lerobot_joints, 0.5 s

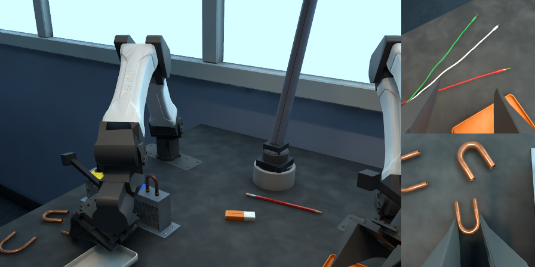R joints 34 40 85 65 117 -67, 434 -187 14, 13 -46 -88, -97 -24 -2, 31. L joints -32 -42 160 29 58 120, 307 308 87, 67 -21 -71, -52 -82 -25, 75. Camera 820 448 507, -71 -59 -38, -64 77 -1
{"right_j1.pos": 33.7, "right_j2.pos": 40.1, "right_j3.pos": 84.8, "right_j4.pos": 64.7, "right_j5.pos": 117.0, "right_j6.pos": -67.5, "right_grip.pos": 41, "left_j1.pos": -31.6, "left_j2.pos": -42.0, "left_j3.pos": 159.8, "left_j4.pos": 29.0, "left_j5.pos": 57.7, "left_j6.pos": 120.0, "left_grip.pos": 100}

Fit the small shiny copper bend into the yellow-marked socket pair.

{"right_j1.pos": 33.4, "right_j2.pos": 38.1, "right_j3.pos": 82.8, "right_j4.pos": 67.8, "right_j5.pos": 116.4, "right_j6.pos": -65.6, "right_grip.pos": 34, "left_j1.pos": -31.6, "left_j2.pos": -42.0, "left_j3.pos": 159.8, "left_j4.pos": 29.0, "left_j5.pos": 57.7, "left_j6.pos": 120.0, "left_grip.pos": 100}
